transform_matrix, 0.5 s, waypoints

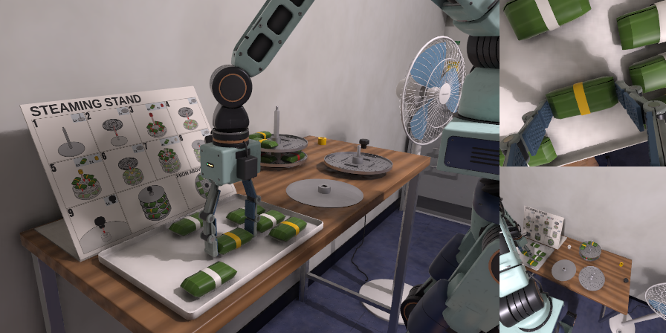R 400 394 27, 0 0 -100, -18 -98 0, 89. Base. Camera 11 917 379, 53 -79 -31, -83 -56 1
matrix: 0.983 -0.183 -0.002 0.400 -0.183 -0.983 -0.001 0.394 -0.002 0.001 -1.000 0.027; gripper: 0.089
base: 0.000 0.000 0.000

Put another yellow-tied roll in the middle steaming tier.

matrix: 0.985 -0.171 -0.001 0.412 -0.171 -0.985 0.001 0.347 -0.001 0.000 -1.000 0.080; gripper: 0.084
